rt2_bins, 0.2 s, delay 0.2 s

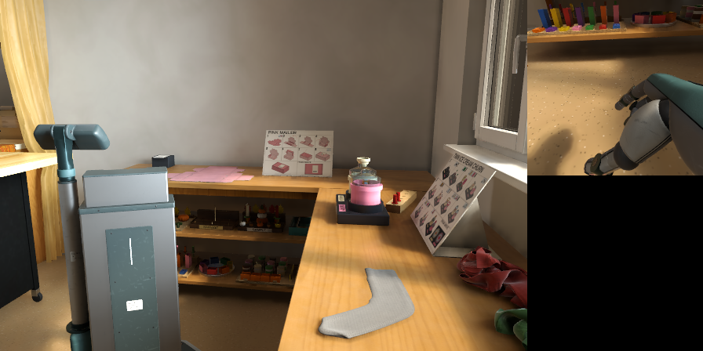R 609 17 111, 48 49 -73, 72 -70 0, 55, tips 15 -1 124, 15 94 125, 6 43 74. Base. Camera -1382 -76 1224, 95 -26 -19, -26 -96 -1

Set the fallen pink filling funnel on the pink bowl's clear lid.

0 125 158 123 129 128 142 110 128 128 128 128 128 128 128 128 128 128 128 128
